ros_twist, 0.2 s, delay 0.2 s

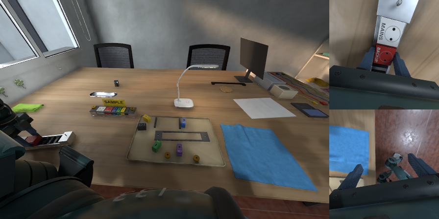R 340 -403 976, 1 1 -100, -81 -59 -1, 110. L 130 729 787, 0 0 -100, 85 53 0, 44. Base. Head 24 40. Camera 107 34 1228, 70 31 -64, 41 -91 0

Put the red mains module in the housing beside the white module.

right_twist: {linear: {x: 0.000, y: 0.000, z: 0.000}, angular: {x: 0.00, y: 0.00, z: 0.00}}
right_gripper: {position: 0.110}
left_twist: {linear: {x: 0.000, y: 0.000, z: 0.000}, angular: {x: 0.00, y: 0.00, z: 0.00}}
left_gripper: {position: 0.059}
cmd_vel: {linear: {x: 0.000, y: 0.000}, angular: {z: 0.00}}
head: {pan: 0.00, tilt: 0.00}
